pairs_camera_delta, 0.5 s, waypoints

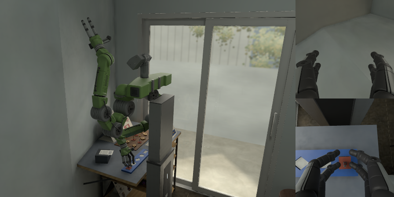R -140 531 1875, 34 94 10, -44 25 -86, 22, tips 18 -19 147, 18 19 146, -18 19 147, -18 -19 146. L -353 -426 1419, -44 -82 36, 10 35 93, 126, tips 18 74 147, 18 -74 147, -18 -74 147, -18 74 147. Base. Camera 1099, 2 -96 -28

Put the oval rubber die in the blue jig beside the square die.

R: position x=-6 y=-45 z=+14 rotation rx=-0.1 ry=-0.9 rz=-0.4 grip=+1 thumb thumb_x=+0 thumb_y=+1 thumb_z=+0 index index_x=+0 index_y=+0 index_z=+0 middle middle_x=+0 middle_y=+0 middle_z=+0 ring ring_x=+0 ring_y=-1 ring_z=+0 | L: position x=+0 y=+0 z=+0 rotation rx=-0.1 ry=+0.0 rz=-0.1 index index_x=+0 index_y=+0 index_z=+0 middle middle_x=+0 middle_y=+0 middle_z=+0 ring ring_x=+0 ring_y=+0 ring_z=+0 | base forward=+0 left=+0 turn_left=+0.0
